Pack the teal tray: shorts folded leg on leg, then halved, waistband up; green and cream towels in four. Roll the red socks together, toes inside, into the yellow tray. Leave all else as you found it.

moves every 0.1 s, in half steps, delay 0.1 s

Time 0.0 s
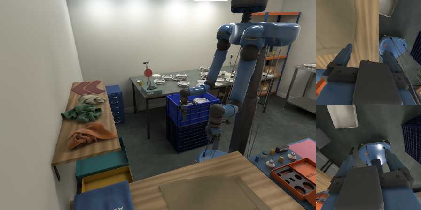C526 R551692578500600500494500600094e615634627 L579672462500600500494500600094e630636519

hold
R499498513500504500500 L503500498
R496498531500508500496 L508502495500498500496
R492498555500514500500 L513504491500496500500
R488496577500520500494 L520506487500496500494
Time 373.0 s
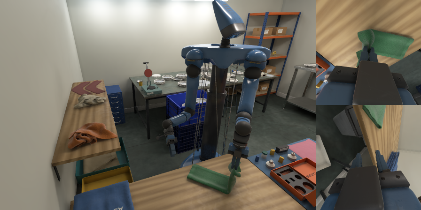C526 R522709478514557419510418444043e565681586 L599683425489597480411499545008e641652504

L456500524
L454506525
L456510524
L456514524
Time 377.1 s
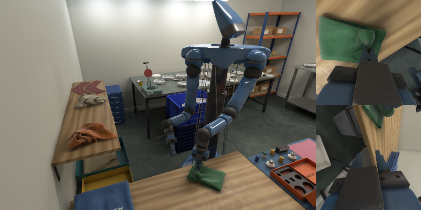C526 R522709478514557419510418444043e565681586 L558709448490597480411500545008e622648514

L498508501
hold
hold
hold
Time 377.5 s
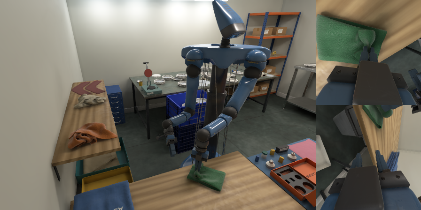C526 R522709478514557419510418444043e565681586 L557710448490597480410500545008e621647514

L497500502500500500510
L493500504500500500525
L490500506500502500500
L487500509498502501518
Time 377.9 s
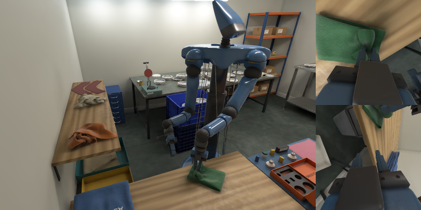C526 R522709478514557419510418444043e565681586 L556710448490597480411500545025e621647514

L484502508497500502500
L484502508493500504500
L484500508491500504500
L485502510491500504503
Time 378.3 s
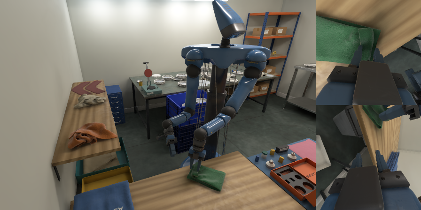C526 R522709478514557419510418444043e565681586 L553711450488596476411500545036e620648516

L484502508492500505500
L484502508493500504500
L484502508493500504500
L484504508493500504500
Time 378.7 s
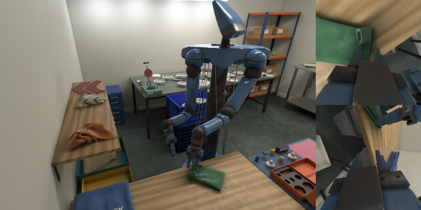C526 R522709478514557419510418444043e565681586 L549711452485594471411500545039e620650519

L485502507495500503500
L484500508495500503500
L484502508494500502500
L485504510494500502500
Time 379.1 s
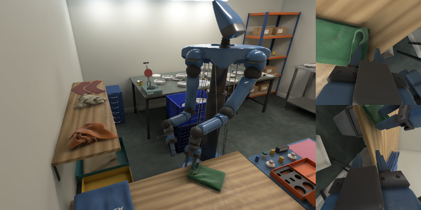C526 R522709478514557419510418444043e565681586 L546712453483593466411500545039e619651521

L484502508495500503500
L484500508495500503500
L487500506
L493500504498500501500
